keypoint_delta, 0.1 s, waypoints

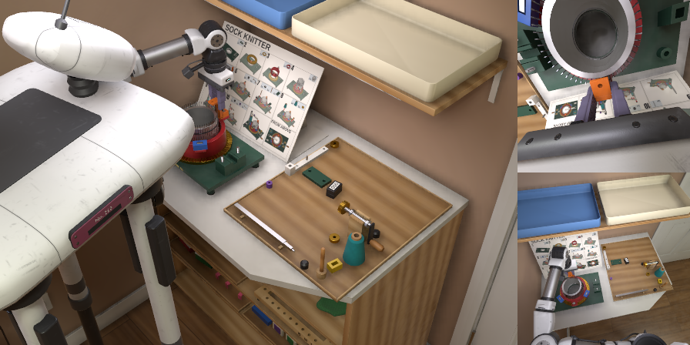R -143 1026 1488, 0 100 0, -67 0 74, 23. Base. Camera 1179, -1 66 75, 100 2 0

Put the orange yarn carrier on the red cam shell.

R500500500507501493493501508 B500500500
